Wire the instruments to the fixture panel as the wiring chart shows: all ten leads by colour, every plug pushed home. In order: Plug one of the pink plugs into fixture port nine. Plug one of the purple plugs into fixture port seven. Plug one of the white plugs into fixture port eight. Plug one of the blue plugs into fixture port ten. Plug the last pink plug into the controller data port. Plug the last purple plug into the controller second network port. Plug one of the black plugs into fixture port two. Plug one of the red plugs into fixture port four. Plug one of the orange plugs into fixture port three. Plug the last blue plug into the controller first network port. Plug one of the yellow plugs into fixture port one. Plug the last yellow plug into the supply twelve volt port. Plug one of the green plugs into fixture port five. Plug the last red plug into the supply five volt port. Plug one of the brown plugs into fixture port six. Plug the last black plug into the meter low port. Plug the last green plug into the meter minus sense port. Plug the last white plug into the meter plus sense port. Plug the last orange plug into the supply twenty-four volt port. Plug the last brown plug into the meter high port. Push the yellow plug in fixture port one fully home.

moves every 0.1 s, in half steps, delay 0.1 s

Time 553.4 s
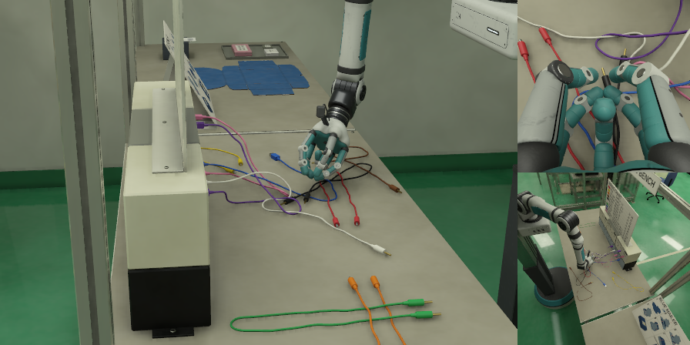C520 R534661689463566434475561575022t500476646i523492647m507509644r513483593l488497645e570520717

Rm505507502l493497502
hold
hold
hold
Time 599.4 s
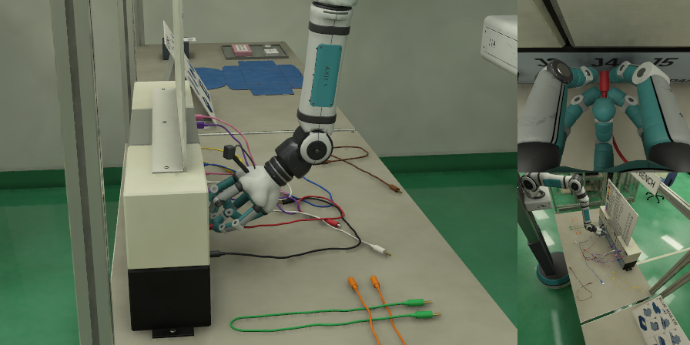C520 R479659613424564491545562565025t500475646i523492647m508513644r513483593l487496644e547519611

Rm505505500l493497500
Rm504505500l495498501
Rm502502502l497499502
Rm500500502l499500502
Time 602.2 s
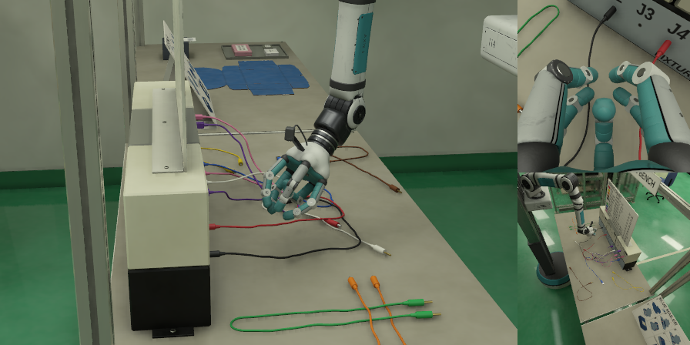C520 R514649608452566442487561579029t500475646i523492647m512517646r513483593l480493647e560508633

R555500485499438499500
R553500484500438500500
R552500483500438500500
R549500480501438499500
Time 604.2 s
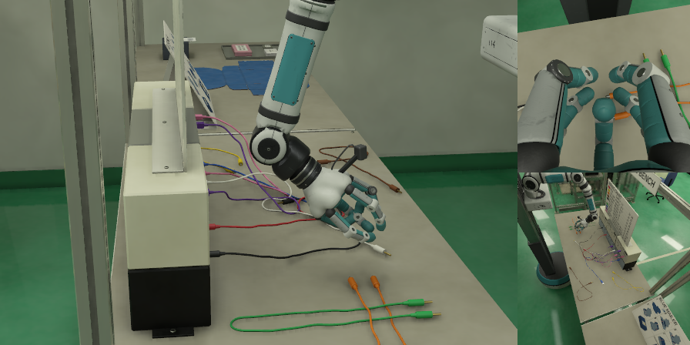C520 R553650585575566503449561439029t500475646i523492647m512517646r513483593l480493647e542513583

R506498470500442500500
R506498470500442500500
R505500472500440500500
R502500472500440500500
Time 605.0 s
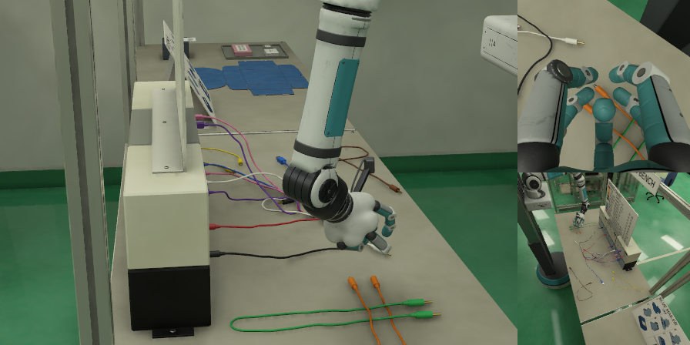C520 R552650575548565558513561422029t500475646i523492647m512517646r513483593l480493647e548511551

R495500473501440501500
R493500475501442501500
R493500475500442500500
R492504476499444501500
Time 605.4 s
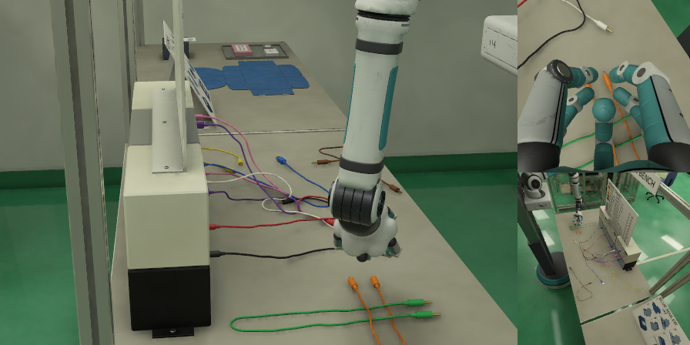C520 R550650569517565574545561435029t500475646i523492647m512517646r513483593l480493647e556510536

R494516480499450501500
R497528486500460500500
R500540492500474500500
R498544496499486501500
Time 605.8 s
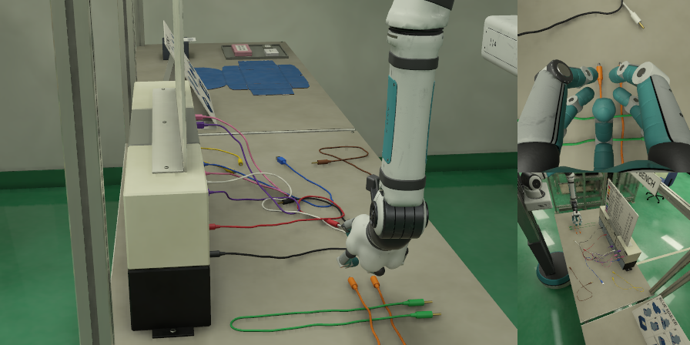C520 R548656564491565575565561455029t500475646i523492647m512517646r513483593l480493647e562514525

R500538500
R503526503500498500500
R501512501
hold
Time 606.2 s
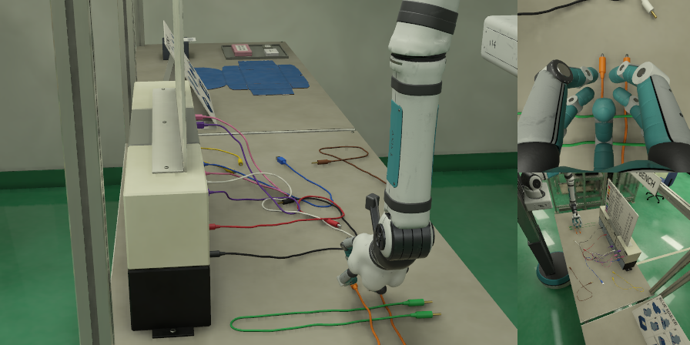C520 R547662564489565575567561457029t500475646i523492647m512517646r513483593l480493647e562520524

hold
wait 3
R502500504
hold
hold
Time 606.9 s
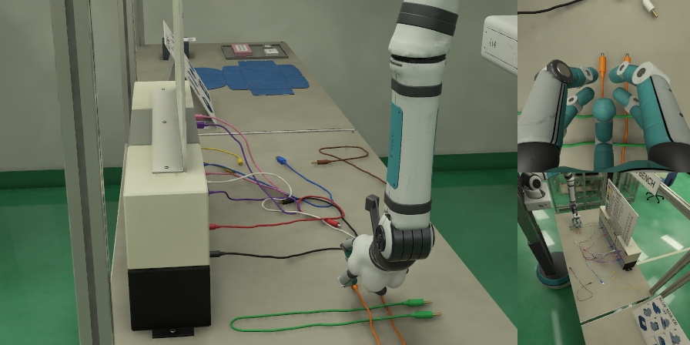C520 R547663564488565575566561457029t500475646i523492647m512517646r513483593l480493647e562520524

hold
R500500508
R498504517
R498508528
R497512535
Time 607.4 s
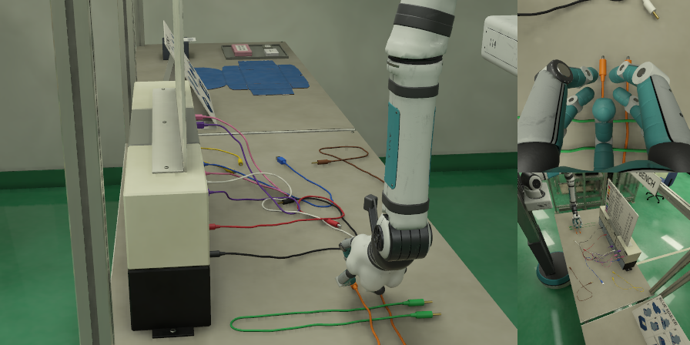C520 R547664567489565575566561457029t500475646i523492647m512517646r513483593l480493647e560521526

R497518538
R497522538
R498524528
R499524516
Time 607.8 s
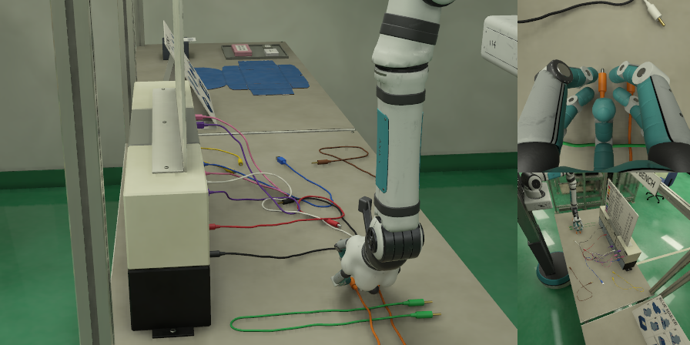C520 R546668574489565575567561457029t500475646i523492647m512517646r513483593l480493647e557524530

R499520507
R503516506
R502512504
R503508503m500500501
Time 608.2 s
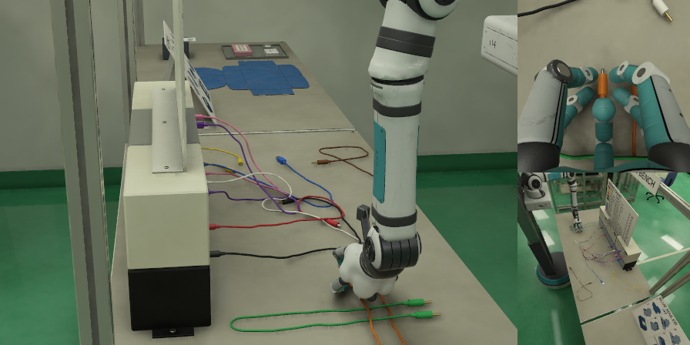C520 R545672575488565575566561457028t500475646i523492647m513515646r513483593l482492646e557529531

Rm498503502l498503501
Rm497505503l496506502
Rm495509503l495509502
Rm494512503l494510502
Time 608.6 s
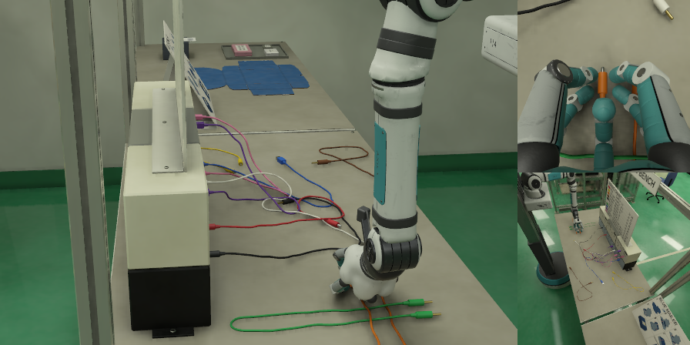C520 R545672575488565575566561457027t500475646i523492647m513513647r513483593l482491646e557530531

Rm495513502l493510502
Rm490495497l507508498
Rm489492495l513508492
Rl512508492
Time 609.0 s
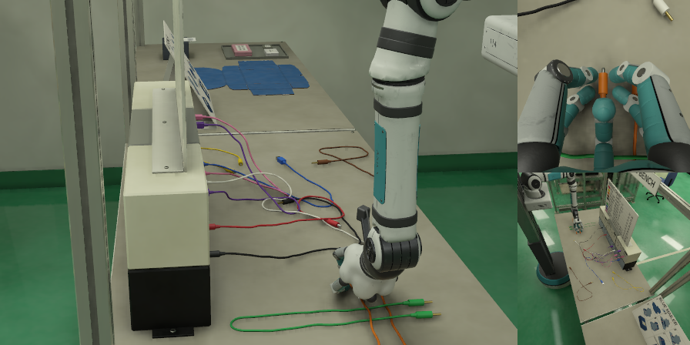C520 R545672575488565575566561457024t500475646i523492647m509510645r513483593l488495645e557530531

Rm495501499l504504497
Rm495504501l503505498
Rm496505502l504506497
Rm496506502
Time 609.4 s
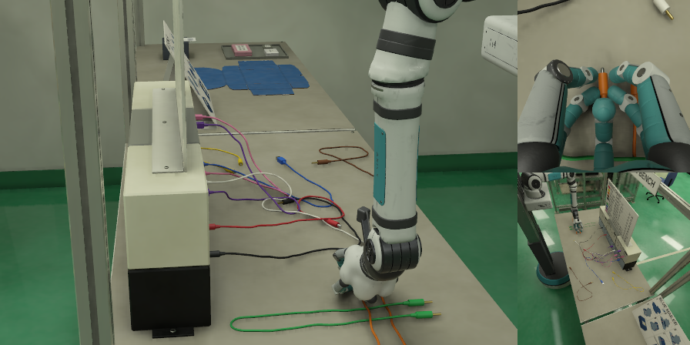C520 R545673575489565575566561457023t500475646i523492647m508509645r513483593l489496644e557530531

Rm497507502
Rl505505497
Rm498508502l505504497
Rm498508503
Rm499509503l504503497
hold
Rm490490491l513505491
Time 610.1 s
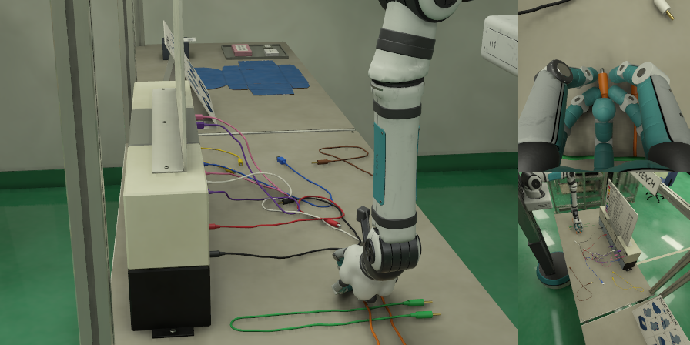C520 R545673575488565575566561457024t500475646i523492647m509510645r513483593l489497644e557530531

hold
hold
Rm490492493
Rl511506492
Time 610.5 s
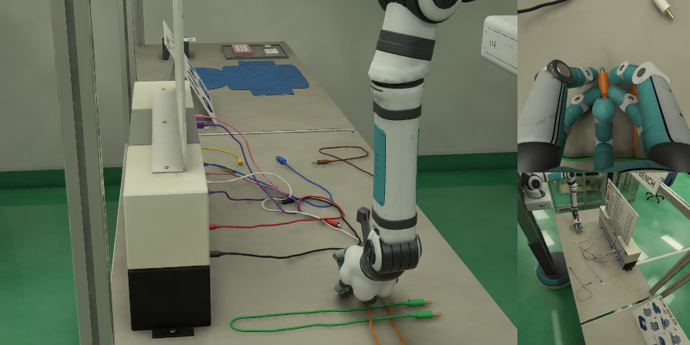C520 R545673575489565575566561457023t500475646i523492647m509508644r513483593l490496643e557530531

hold
hold
hold
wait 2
R501492501
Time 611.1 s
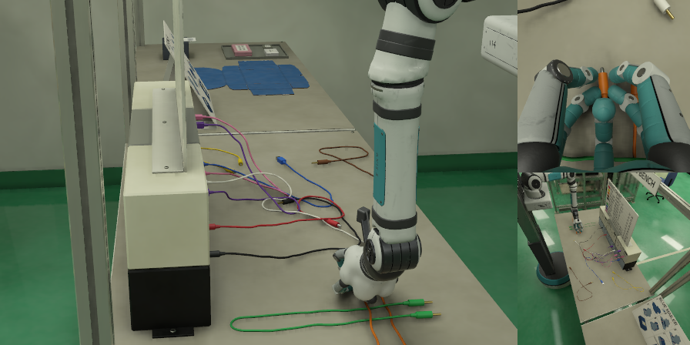C520 R546673575489565575566561457023t500475646i523492647m509509644r513483593l490496643e557530531

R501484501
R500476503
R500470503
R501462501
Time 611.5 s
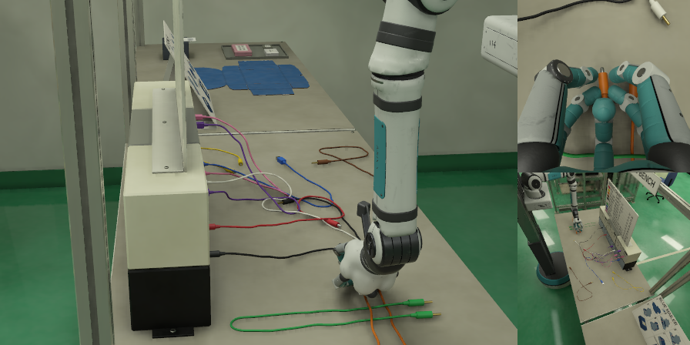C520 R545669575488566575566561457023t500475646i523492647m509509644r513483593l490496643e556527531

R503460503
R503468503
R501480501
R501490501
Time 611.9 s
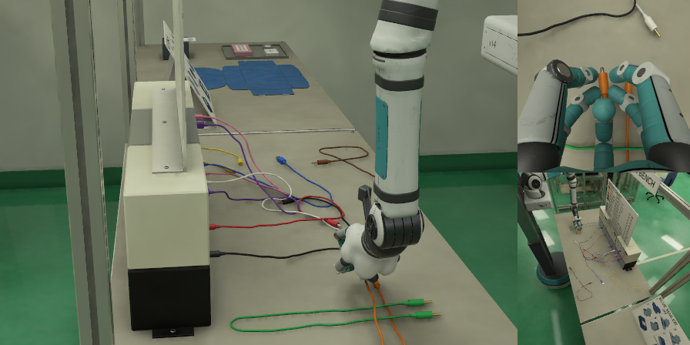C520 R546662575488566575566561457023t500475646i523492647m509509644r513483593l490496643e557520532

hold
hold
R499490504500498500500
R497478509500496500500
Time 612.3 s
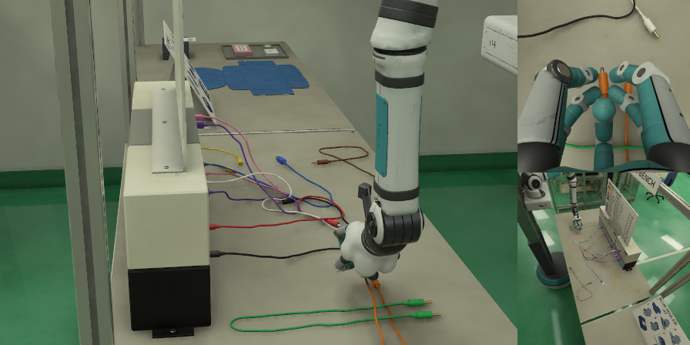C520 R545661575488565575567561457023t500475646i523492647m509509644r513483593l490496643e557518532

R492466517500488500500
R485458527500480500500
R481458535500474500500
R480462539499472501500
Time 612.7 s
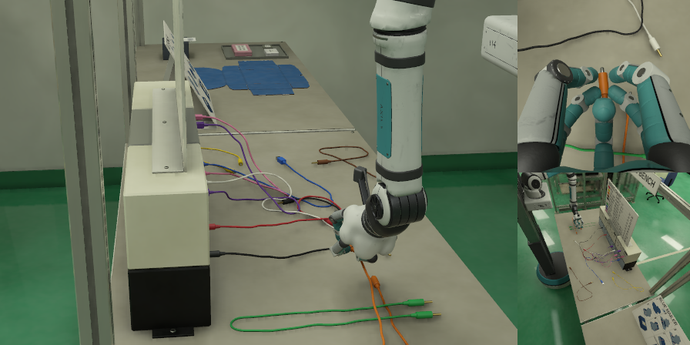C520 R542654579480566573571561465023t500475646i523492647m509509644r513483593l490496643e556512534

R483472533499476501500
R488482524500482500500
R493492513
R499496504501496501500
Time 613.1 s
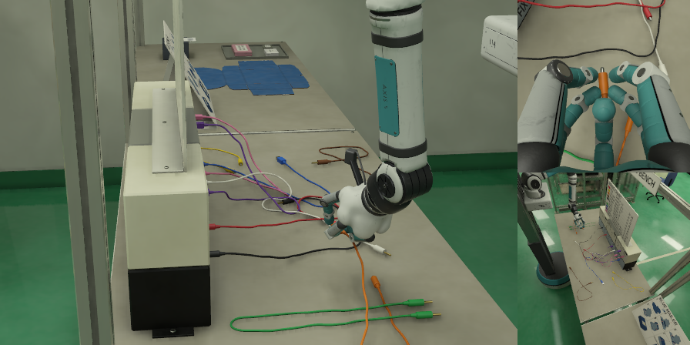C520 R538649585469566568576560476023t500475646i523492647m509509644r513483593l490496643e554506541

hold
hold
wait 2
R501500501
R501500499 B500499500
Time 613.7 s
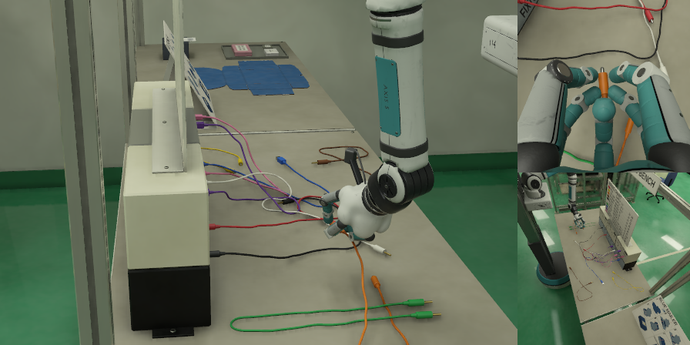C520 R538649585468565569576561477023t500475646i523492647m509509644r513483593l490496643e554506540

R503498497 B500498500
R503498497 B500497500
R503498497 B500496500
R503500494 B500495500
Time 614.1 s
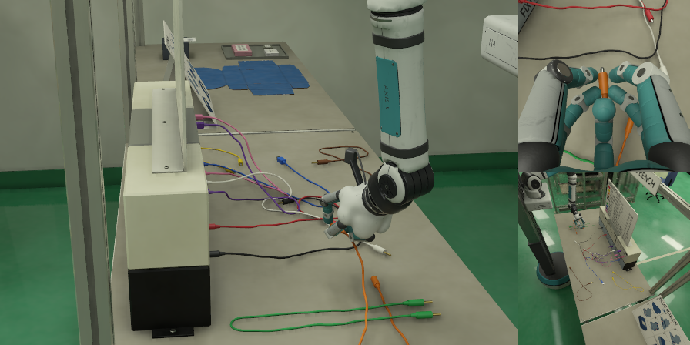C520 R538649585468565569576561477023t500475646i523492647m509509644r513483593l490496643e554506540

R501500493 B500495500
R503498491 B500495500
R504498490 B500494500
R505498488 B500493500
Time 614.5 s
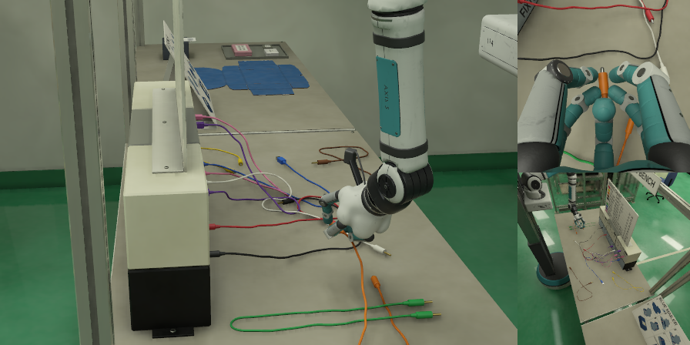C520 R538649585468565569576561477023t500475646i523492647m509509644r513483593l490496643e555506541

R502498489 B500493500
R504498487 B500492500
R504498484 B500491500
R504498484 B500491501
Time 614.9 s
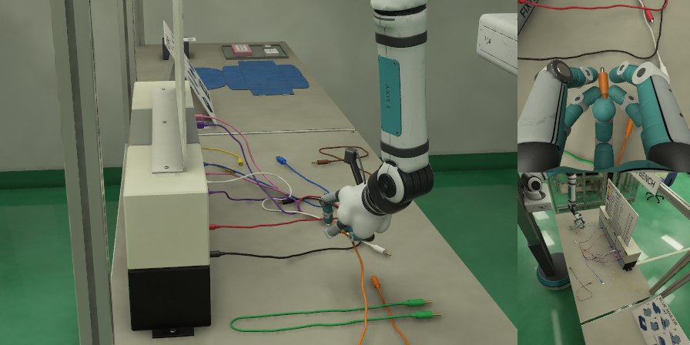C520 R538649585468565569576561477023t500475646i523492647m509509644r513483593l490496643e557506541

R504500484 B500490501
R504500481 B500489500
R504498481 B500489500
R505498480 B500489500
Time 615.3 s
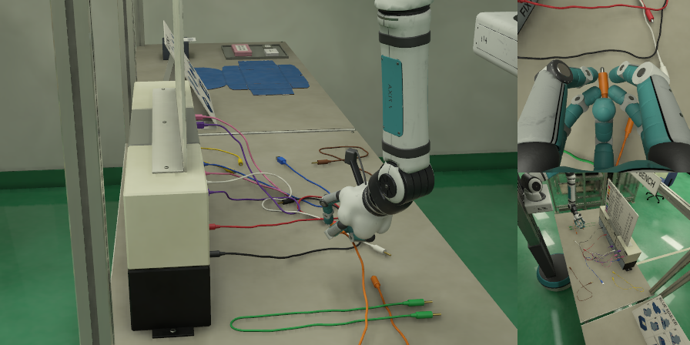C520 R538649585468565569576561477023t500475646i523492647m509509644r513483593l490496643e558506543

R505498477 B501488500
R505498477 B501487500
R502498477 B500487500
R503498476 B500487500
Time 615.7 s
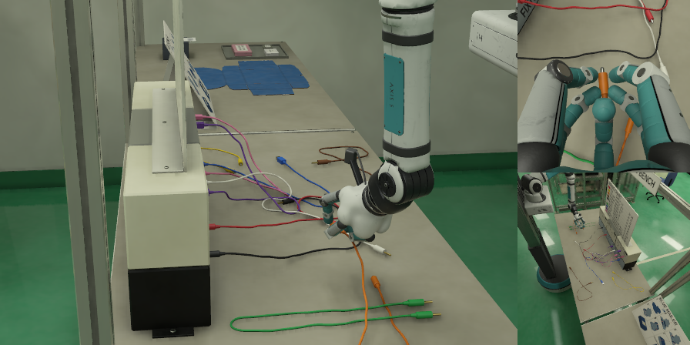C520 R538649585468565569576561477023t500475646i523492647m509509644r513483593l490496643e560506544

R506498476 B500486500
R506500473 B500486500
R505500474 B500485500
R505498472 B500485501
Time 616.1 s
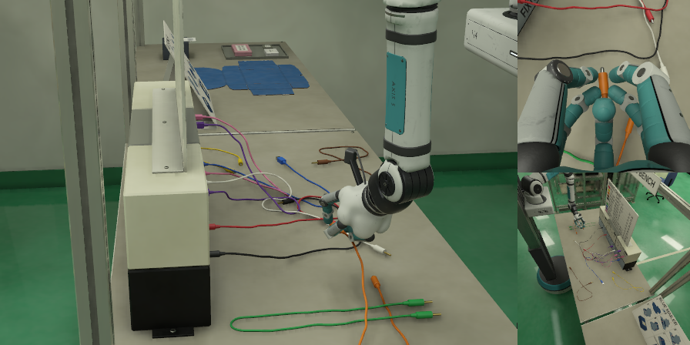C520 R538649585468565569576561477023t500475646i523492647m509509644r513483593l490496643e563506546

R506498473 B500485501
R506498473 B500484500
R505498472 B500484500
R505498472 B500484500
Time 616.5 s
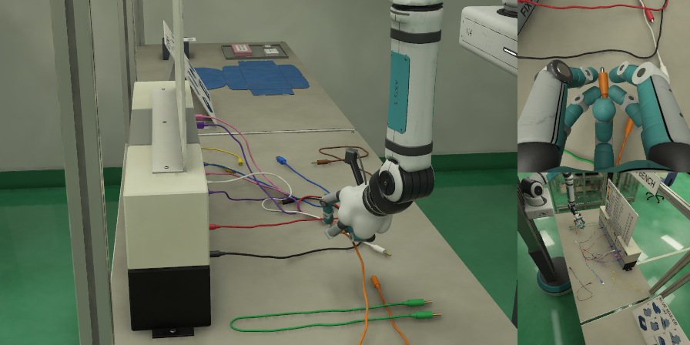C520 R538649585468565569576561477023t500475646i523492647m509509644r513483593l490496643e565506550

R506500470 B500483500
R506500467 B500483500
R506498470 B500483501
R504498469 B501483501
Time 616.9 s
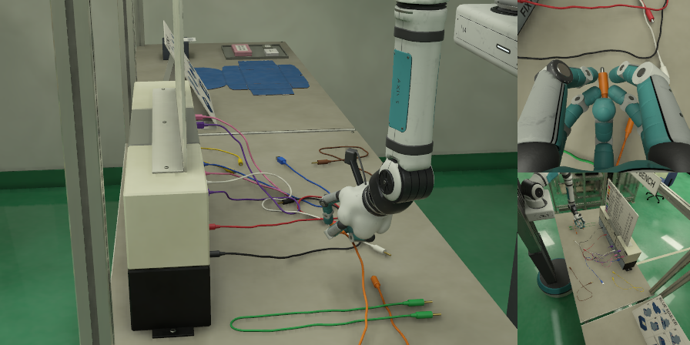C520 R538649585468565568576561477023t500475646i523492647m509509644r513483593l490496643e568507553

R506498467 B501483500
R504498469 B500482500
R506498467 B500482500
R509498470 B500482500
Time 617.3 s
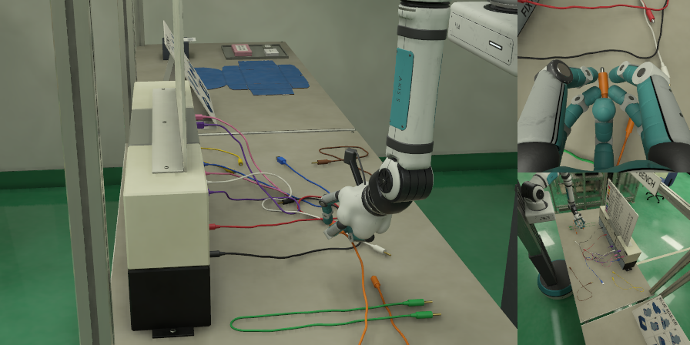C520 R538649585468565568576561478023t500475646i523492647m509509644r513483593l490496643e570508558

R506498467 B500483500
R504500469 B500483500
R506500467 B500483500
R506498467 B500482501
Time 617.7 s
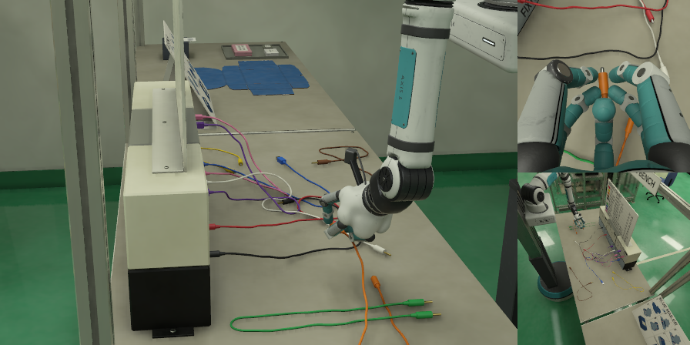C520 R538649585468565568576561478023t500475646i523492647m509509644r513483593l490496643e573509562

R504496469 B500482501
R506498470 B500483500
R504500469 B500483500
R506498467500502500500 B500483500
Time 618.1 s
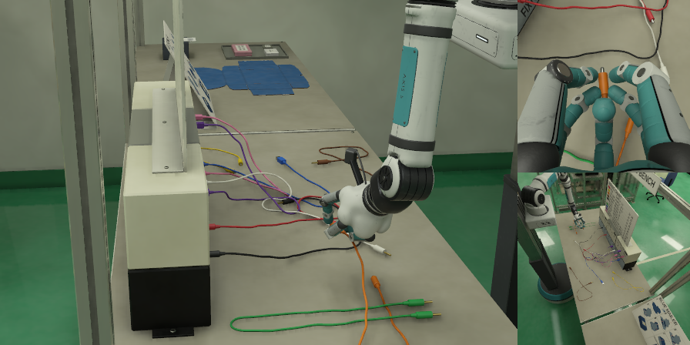C520 R539649585468565568576561478023t500475646i523492647m509509644r513483593l490496643e575510568

R506498470 B501483500
R506498470 B501483500
R505498472 B500484501
R505498472 B500484500
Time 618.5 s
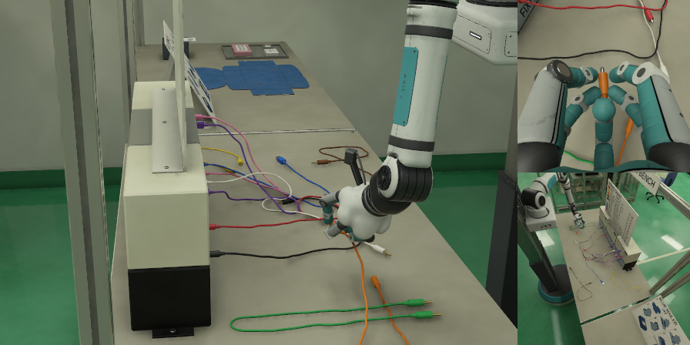C520 R538649585468565569576561477023t500475646i523492647m509509644r513483593l490496643e576512573

R506498470 B500484500
R506498473 B500484500
R505498474 B500485500
R505498474 B500486500
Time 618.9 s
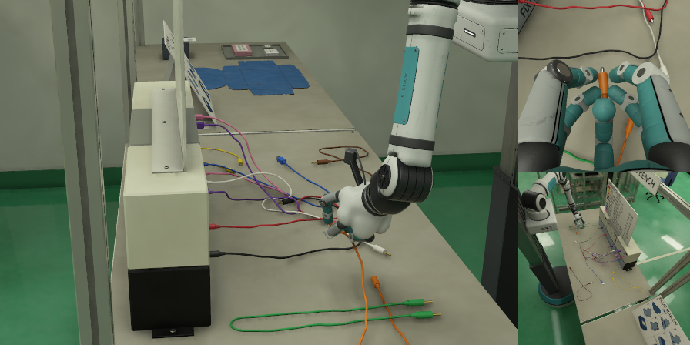C520 R538649585468565569576561477023t500475646i523492647m509509644r513483593l490496643e577514577

R505498474 B500486501
R505498474 B500486501
R506498476 B500486500
R505498477 B500487500
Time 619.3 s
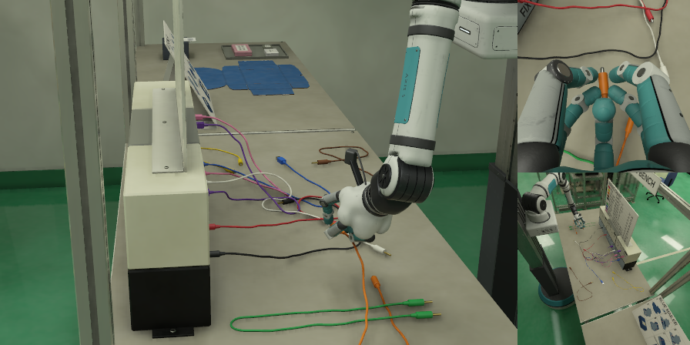C520 R539649585468565569576561477023t500475646i523492647m509509644r513483593l490496643e579516583

R505498477 B500487500
R505498477 B500488500
R505498480 B500489500
R504498481 B500489500
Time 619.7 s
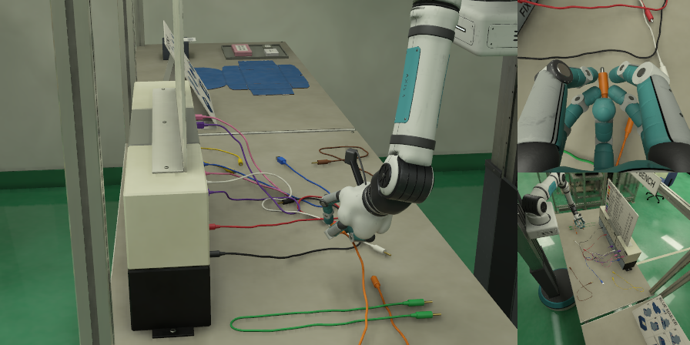C520 R539649585468565569576561477023t500475646i523492647m509509644r513483593l490496643e580518586

R504498481 B500489500
R504498484 B500490500
R504498484 B501491500
R505498486 B501492500
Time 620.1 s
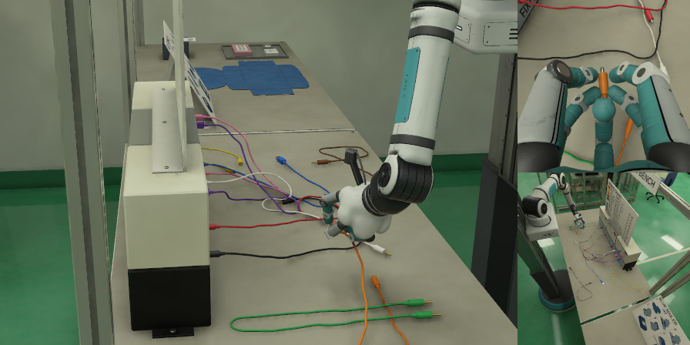C520 R538649585468565569576561477023t500475646i523492647m509509644r513483593l490496643e581520590

R502498486 B500492501
R502498489 B500492500
R505498491 B500493500
R503498491 B500494500
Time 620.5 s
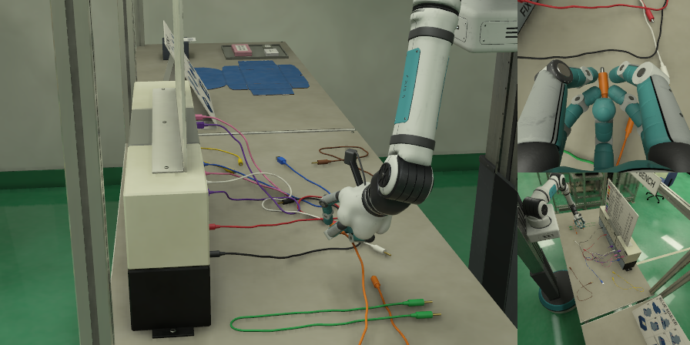C520 R538649585468565569576561477023t500475646i523492647m509509644r513483593l490496643e581522592

R503498491 B500495500
R503498491 B500495500
R503498494 B500496500
R503496497 B500497500
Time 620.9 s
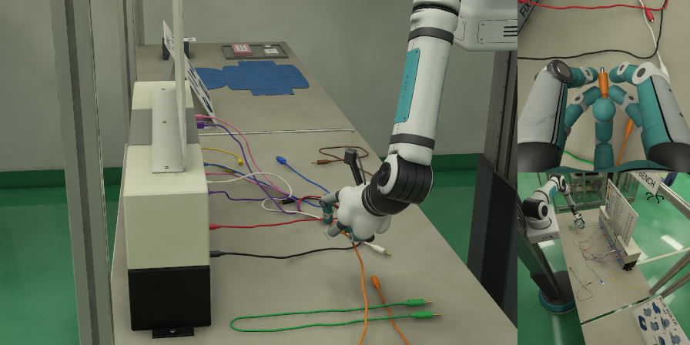C520 R538649585468565569576561477023t500475646i523492647m509509644r513483593l490496643e581523594

R503496497 B500497500
hold
R501498501
B500499500
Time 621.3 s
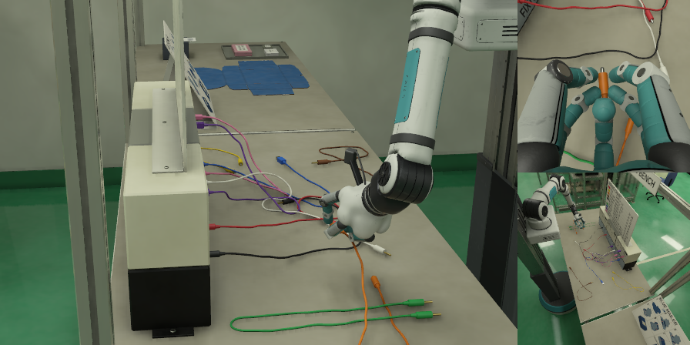C520 R538649585468565569576561477023t500475646i523492647m509509644r513483593l490496643e582523595

hold
hold
hold
hold
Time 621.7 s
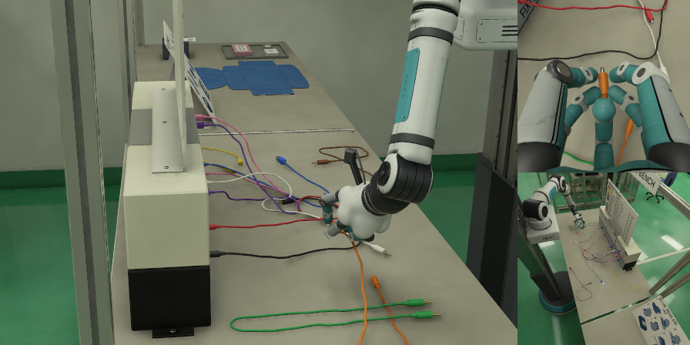C520 R538649585468565569576561477023t500475646i523492647m509509644r513483593l490496643e582523596

R493498505500494500500
R483498509500484500500
R468500517500472500500
R453502522497462500500
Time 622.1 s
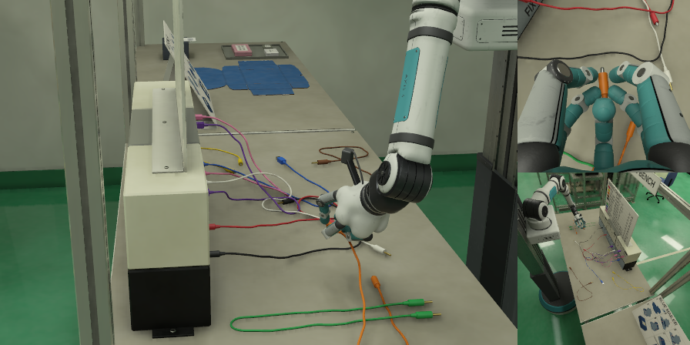C520 R535649586463565566578561484023t500475646i523492647m509509644r513483593l490496643e581521596

R439502525497452500500
R430502528500444500500
R426502530500442500500
R426502530497442500500
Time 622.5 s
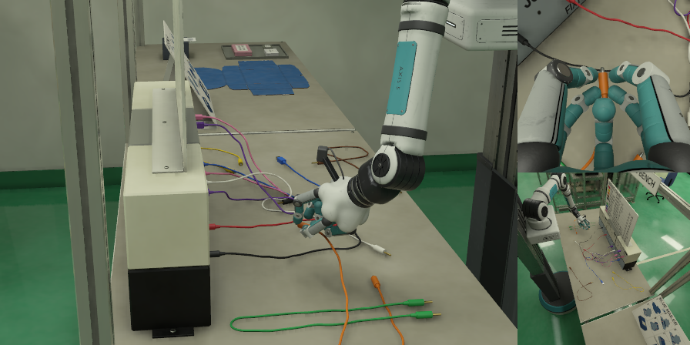C520 R520650591442566548579560513023t500475646i523492647m509509644r513483593l490496643e575515600

R430502528497444500500
R433502528499446501500
R433506528500448500500
R433510525499450499500
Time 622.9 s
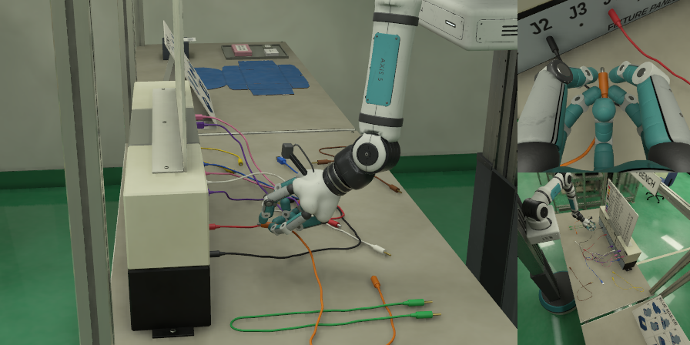C520 R506651595429567524570560539023t500475646i523492647m509509644r513483593l490496643e567512605

R436516519497460500500
R443522515499470501500
R454524509499482501500
R466524504499492501500
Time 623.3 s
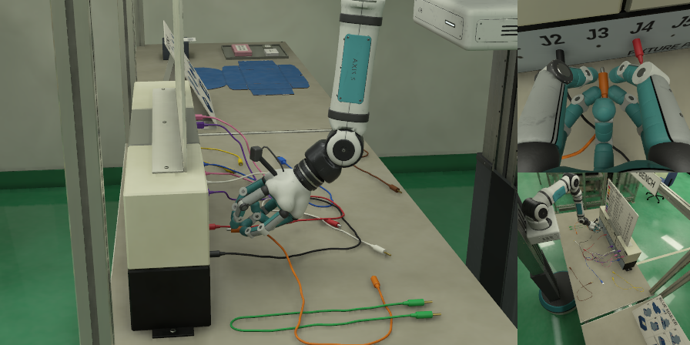C520 R491656598426567501554559559023t500475646i523492647m509509644r513483593l490496643e554515616

R477518501
R486508501
R494502500
hold
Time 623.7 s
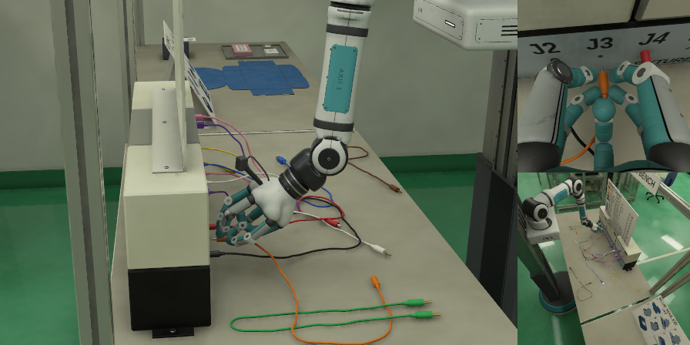C520 R486659598426567499553560560023t500475646i523492647m509509644r513483593l490496643e552519617

hold
R497496503500496500500
R492496503500492500500
R489496503499492499500
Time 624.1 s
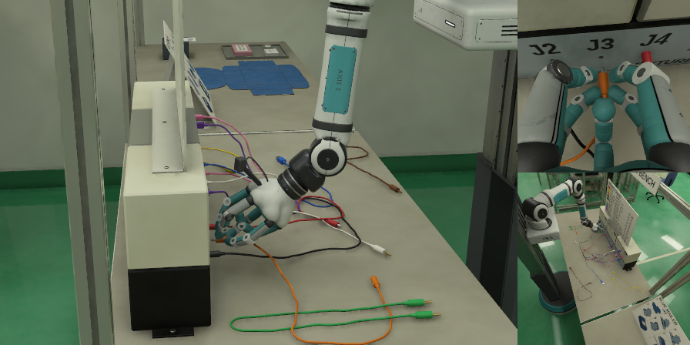C520 R486659598426567498552560561023t500475646i523492647m509509644r513483593l490496643e552519617

R487496502499492499500
R487496502
R489498500
R492498500
